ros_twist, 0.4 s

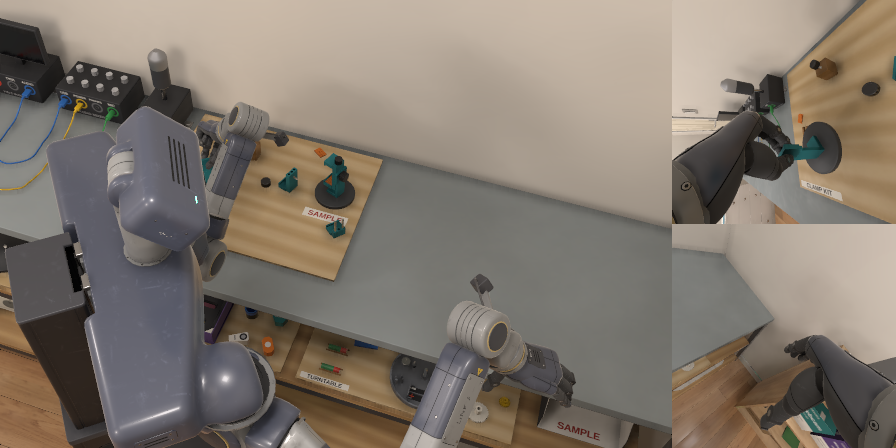R 543 -291 1129, 0 0 -100, 95 -33 0, 96, tips 15 -12 123, 21 106 124, 4 106 125, -13 107 122, -28 104 102. L 227 517 971, -49 -1 -87, -14 -99 9, 0, tips 15 -39 123, 23 -54 125, 6 -54 125, -10 -43 56, -22 -42 51. Base. Camera 15 -701 2255, 25 57 -78, 93 -37 3

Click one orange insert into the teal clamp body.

right_twist: {linear: {x: 0.000, y: 0.000, z: 0.000}, angular: {x: 0.00, y: 0.00, z: 0.00}}
right_gripper: {position: 0.096}
right_thumb: {thumb_x: 0.000, thumb_y: 0.000, thumb_z: 0.000}
right_index: {index_x: 0.000, index_y: 0.000, index_z: 0.000}
right_middle: {middle_x: 0.000, middle_y: 0.000, middle_z: 0.000}
right_ring: {ring_x: 0.000, ring_y: 0.000, ring_z: 0.000}
right_little: {little_x: 0.000, little_y: 0.000, little_z: 0.000}
left_twist: {linear: {x: 0.009, y: -0.001, z: -0.027}, angular: {x: 0.11, y: 0.18, z: 0.96}}
left_gripper: {position: 0.000}
left_thumb: {thumb_x: 0.000, thumb_y: 0.000, thumb_z: 0.000}
left_index: {index_x: 0.000, index_y: 0.000, index_z: 0.000}
left_middle: {middle_x: 0.000, middle_y: 0.000, middle_z: 0.000}
left_ring: {ring_x: 0.000, ring_y: 0.000, ring_z: 0.000}
left_little: {little_x: 0.000, little_y: 0.000, little_z: 0.000}
cmd_vel: {linear: {x: 0.000, y: 0.000}, angular: {z: 0.000}}
